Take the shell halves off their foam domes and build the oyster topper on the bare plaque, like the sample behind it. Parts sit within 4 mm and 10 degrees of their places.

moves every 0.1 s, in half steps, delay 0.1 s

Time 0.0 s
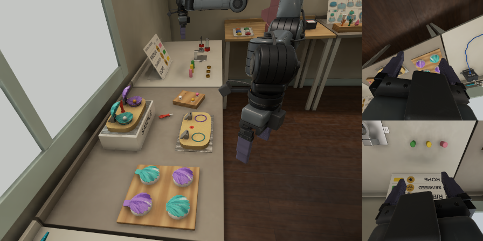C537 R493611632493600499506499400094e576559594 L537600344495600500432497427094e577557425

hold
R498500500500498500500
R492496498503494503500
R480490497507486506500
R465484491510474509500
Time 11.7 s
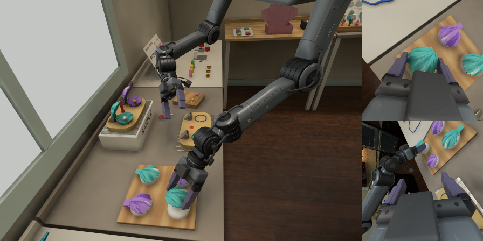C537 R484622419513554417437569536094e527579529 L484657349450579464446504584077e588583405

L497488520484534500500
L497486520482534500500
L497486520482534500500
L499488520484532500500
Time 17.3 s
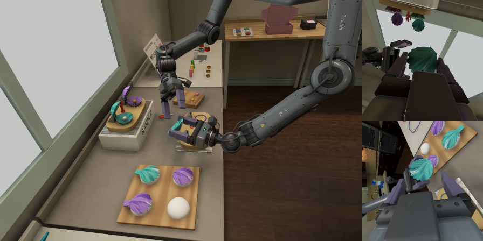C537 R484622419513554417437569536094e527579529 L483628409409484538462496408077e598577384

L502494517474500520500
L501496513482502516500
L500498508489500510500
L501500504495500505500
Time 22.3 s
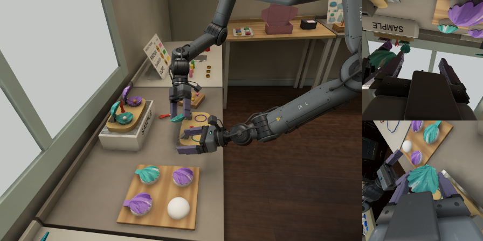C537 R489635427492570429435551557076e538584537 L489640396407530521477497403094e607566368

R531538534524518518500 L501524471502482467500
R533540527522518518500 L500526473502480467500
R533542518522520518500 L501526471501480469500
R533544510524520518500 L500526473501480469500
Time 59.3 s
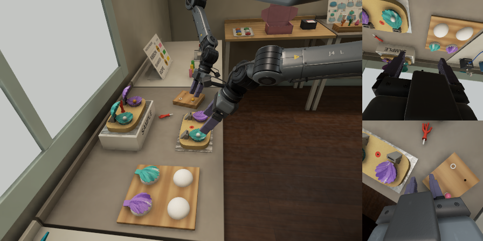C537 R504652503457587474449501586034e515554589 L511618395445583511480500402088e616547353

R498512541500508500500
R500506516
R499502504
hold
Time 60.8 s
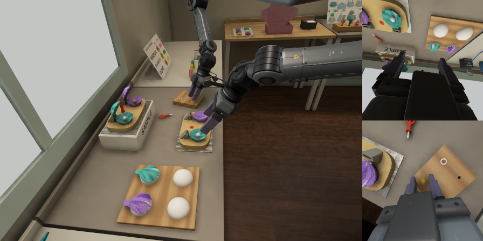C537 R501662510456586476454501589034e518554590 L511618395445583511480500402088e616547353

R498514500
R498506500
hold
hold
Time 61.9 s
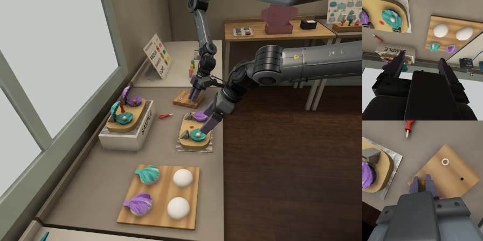C537 R501664509455586476454500589018e518556589 L511618395445583511480500402088e616547353

R501466494502496499500e490480508
R504464474500492500500e491488502
R510466449498486501500e488500489
R515472421498480501500e484514471
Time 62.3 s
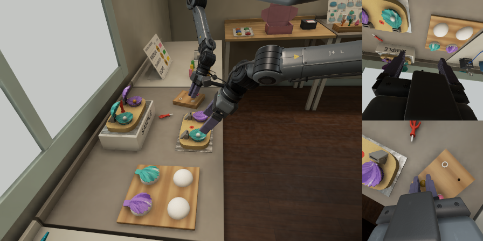C537 R501657507457587475450500587018e516553590 L511617396445583511480500402088e616547353

R518480403498474501500e482522456
R519488398497472503500e482528446
R519494398497472503500e484530440
R520502402497472503500e486528439
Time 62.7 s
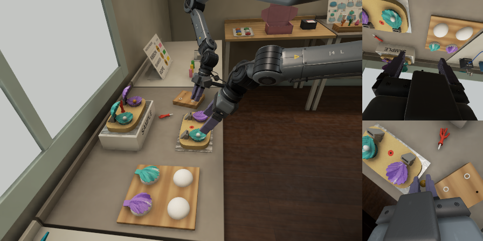C537 R505652487460585466435500576018e512557581 L511618395445583511480500402088e616547353

R518506412497476505500e488524441
R513506437497482503500
R508506461498488501500
R502502484
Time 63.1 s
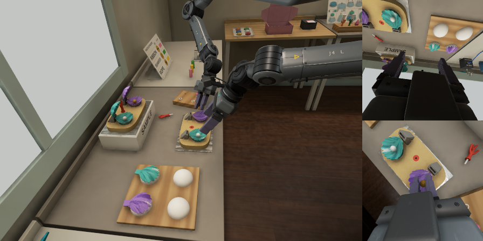C537 R509653468465583457423500563018e510563568 L511618395445583511480499402088e616547353

R501500496
R500500500
hold
hold
hold
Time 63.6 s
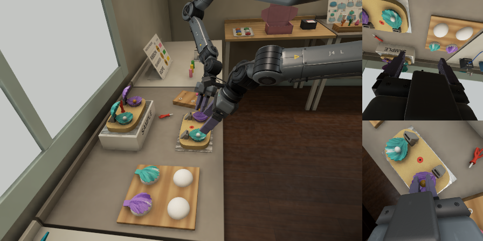C537 R509654466466583456421500562018e510564567 L511618395445583511480500402088e616547353

hold
R500504500
R500508500
R502516500
R502522500
R502526500
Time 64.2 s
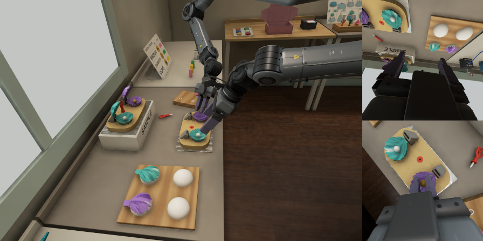C537 R509656466466583456421500562018e511564566 L511618395445583511480500402088e616547353

R502524500
R500520500
R500516502
R500510502
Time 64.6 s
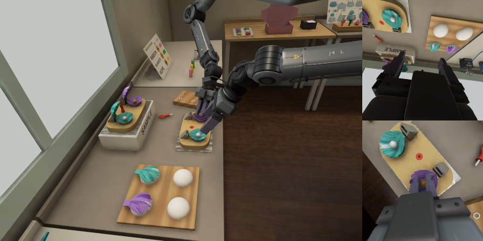C537 R510661466466583456421500562018e512566564 L511618395445583511480500402088e616547353

R500506500
hold
hold
hold
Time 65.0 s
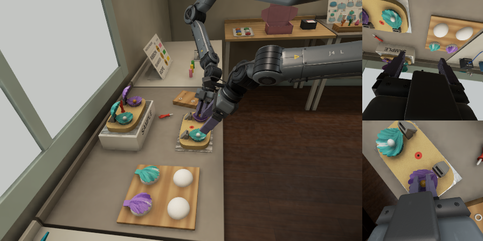C537 R510662466466583456421500562018e513567564 L511618395445583511480500402088e616547353

R500500500500500500507
hold
hold
hold
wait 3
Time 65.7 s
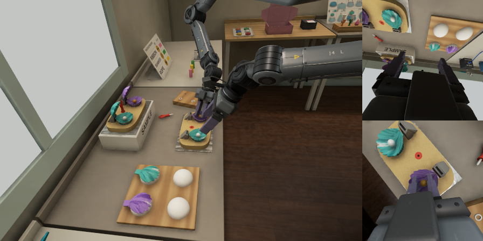C537 R510662466466583456421500562025e513567564 L511618395445583511480500402088e616547353

hold
R501494502 L499500504504496499500
R503486505 L498500508511494499500
R504474507e491486512 L494498515519488498500
R506462510e487482518 L493498521525482498468
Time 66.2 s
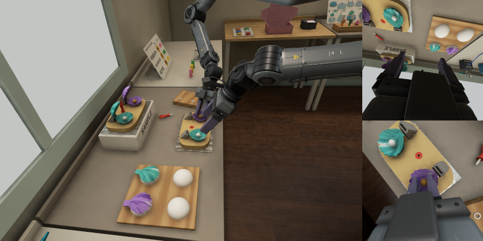C537 R510661467466583456421500562025e512566565 L511618396445583513482503402088e616547353

R497458514500506500500 L492500525527480498500
R485462519500512498509 L492500525530480497500
R464470522502520499500 L490500524530480495500
R444480525502528499500 L490500524531480493500
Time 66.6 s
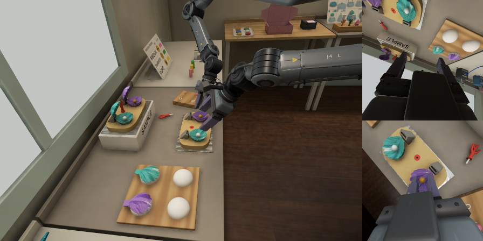C537 R509652470464583458424500565025e511563570 L509617401444580522497524403073e616550354

R438492528500534500500 L492500525531480493500
R435500531500536500500 L492502525531482493500
R433508531502536500500e502502500 L492502525531482491500
R431514528501534502500 L490500522529482491500
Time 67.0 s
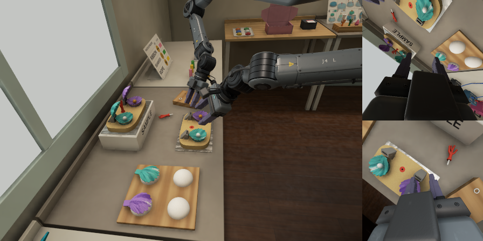C537 R496650476456584468442500582034e512562573 L507618407444576532513546412056e615553357

R432520526499534504500 L492502525529482491500
R437528530497536503500 L494504525529482491500
R437532530497534503500 L495502521527484490500
R444534527499530504500 L494500517523488491500
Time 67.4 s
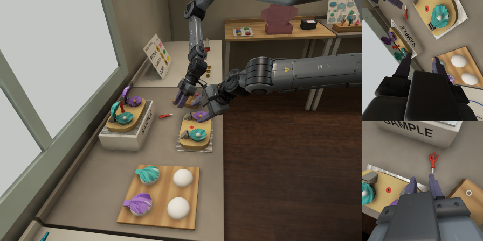C537 R481655482447583481466500594034e513564571 L505618412444572541528563428056e614557359

R458528519499522504500 L495500511516492494500
R474520512499514504500 L498500510509494496500
R488510505
hold
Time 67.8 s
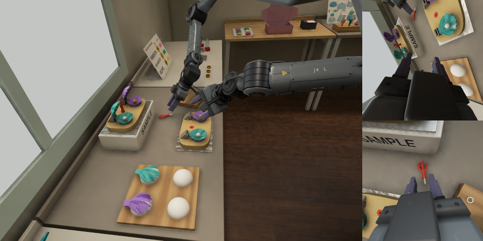C537 R471661487442581490483500599034e515567568 L504618415445569546537570439056e613559361

L500500500500500500500
hold
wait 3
R498508500 L500500502504498499500
R494516499 L496500507509494496500
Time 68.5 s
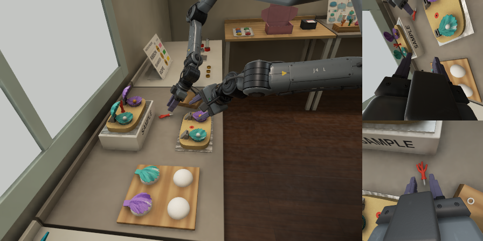C537 R471661487442581490484500599034e515567567 L504618416444569546537570439056e613559361

R492526498e498504483 L495500513516490492500
R488532499 L493500519523488489500
R488532499 L493502519524488487500
R492528500500500498481 L496502517521490489500
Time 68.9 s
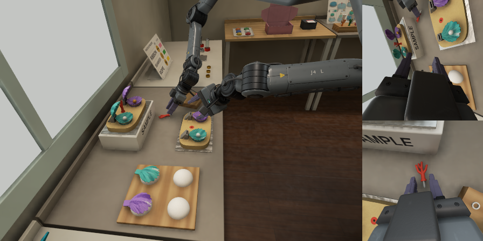C537 R469666487442581490484500599034e515569564 L503618418445566551545575451056e612561363

R494520501 L497500514516492492500
R494512499 L498500510512494495500
hold
hold
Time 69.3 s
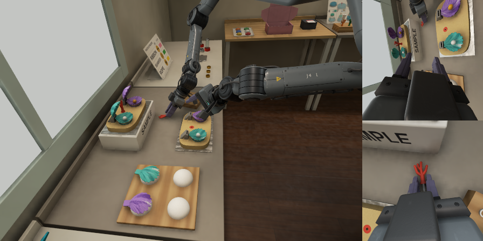C537 R467671486443581491484500599017e516570561 L502618421446563556553577464056e611563365

hold
R500494500 L499500504503498497500
R500486500 L496500507508496494500
R498472500 L495500513516494492500
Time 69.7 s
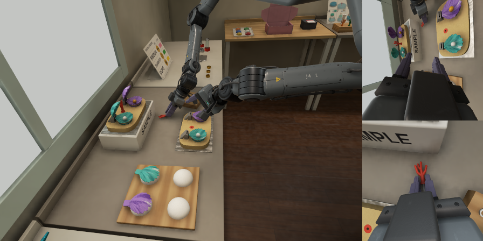C537 R467670486443581491484500599016e516570561 L502618422446563557555577467056e611563365

R500462498498496500500 L493502519524490487500
R503464495494488499500 L494504523527488484500
R506470491493478496500e486476532 L494502525527488482500
R509476488491472496500e484472531 L492504523528488480500
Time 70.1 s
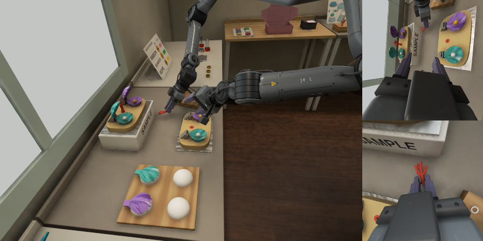C537 R468663486444582485477503597016e515568566 L500619426448557563564575485056e609566368

R510480484489468495500 L490504522528488480500
R512484484487464495500 L492504523528490480500
R514484485484464496500 L494504523528490480500
R514482485484466496500 L494504523526490480500
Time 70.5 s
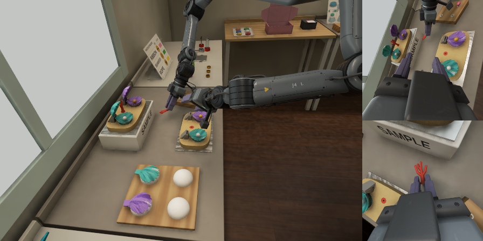C537 R470659482454581464454512588016e512562573 L498620431450551571576565506056e606569372

R514482485486464499500 L494506523526490480500
R512480484484464500500 L492506523526492478500
R514482487484466500500 L492508523526492478500
R514482487483468502500 L492506523526492478500
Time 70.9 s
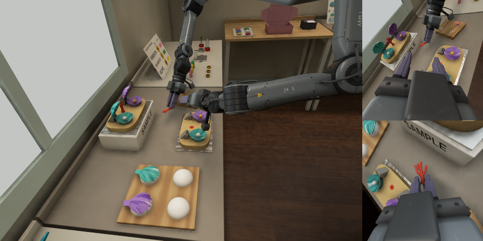C537 R474654479467576444432522570016e510557578 L497621437453544577584549524056e602573377

R514480485483468502500 L492508523526494478500
R514480487481468502500 L493508521526494478500
R511482488481468503500e487488501 L492508523525494475500
R514482487480468505500 L494508523525496475500
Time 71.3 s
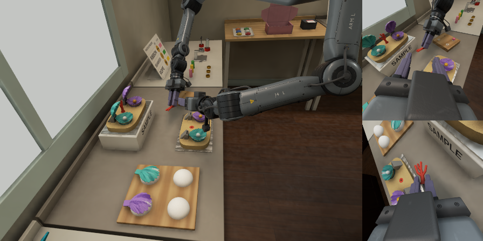C537 R476650476482567428417529548016e509554580 L495623441456535582589527537056e598575382

R512480484478468507500 L492508523525496475500
R515480487478470507500 L493508521525498475500
R515482489478470507500 L494510523523498473500
R513482489478472507500 L494512523523498473500
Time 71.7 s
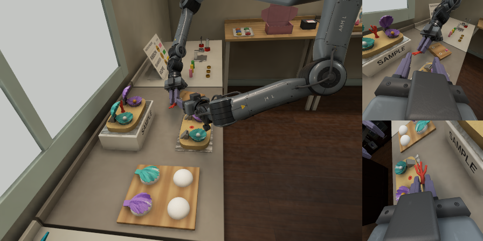C537 R480646473498553415407530521016e507553579 L494625447460527587591501541056e591577386

R515480489476472506500 L493510521523498475500
R515480489474472506500 L493510521523500475500
R513480489473474508500 L493510519520500476500
R513480491473476510500 L495508513514500483500
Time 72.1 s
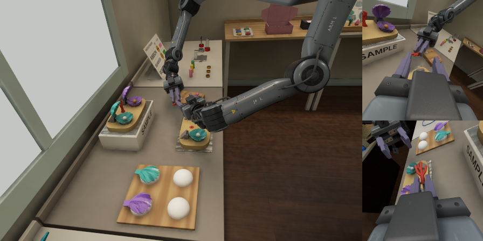C537 R483642471514537408404527495016e506555575 L492627451464519591588476540056e583577391

R515482491473476510500 L498506508509500490500
R515482491473478508500 L499504504503500495500
R513482491473480508500
R512488495480484505500
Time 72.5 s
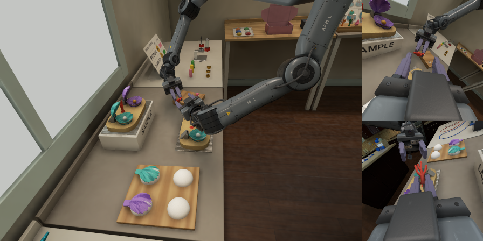C537 R486637469529518406405517474016e505558569 L492628453465516592586467539056e579576394

R507494498489490503500
R502498499
R500500500498500500500
R500500500
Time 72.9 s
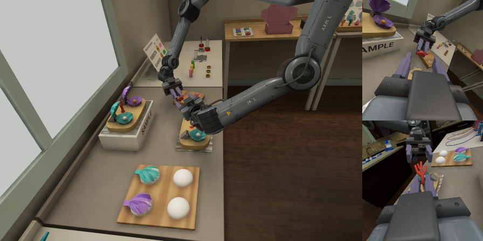C537 R487636468535512407406512467016e505560564 L492628453465516592586467539056e579576394

hold
hold
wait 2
L499500506
L495502511
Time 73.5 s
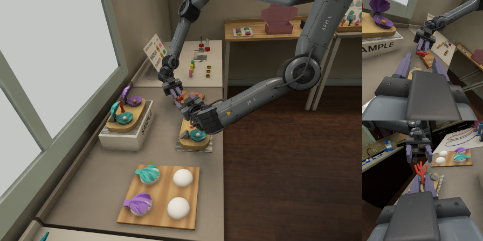C537 R487636468534512407406512467016e505560564 L492628453465516592586467539056e579576394

L493504519
L489504526498502500500
L488504530
L489504528
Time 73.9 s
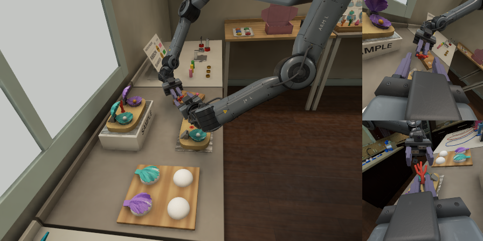C537 R487636468534512407406512467016e505560564 L490629458466517592587467538056e577576396

L492504523
L493504519500500500478
L493504513
L496502509
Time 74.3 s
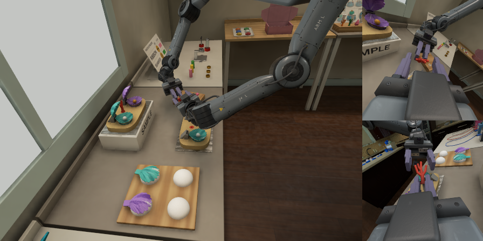C537 R487636468534512407406512467016e505560564 L488630463466517592586467538056e574576399

hold
hold
hold
hold
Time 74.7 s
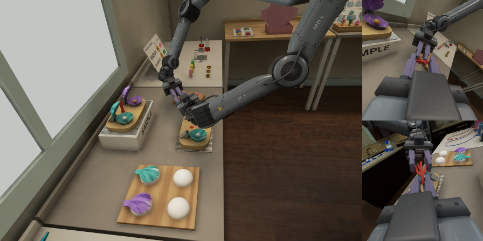C537 R487636468534512407406512467016e505560564 L488630464466517592586467538035e574576400

hold
hold
R500500500500500500511
hold
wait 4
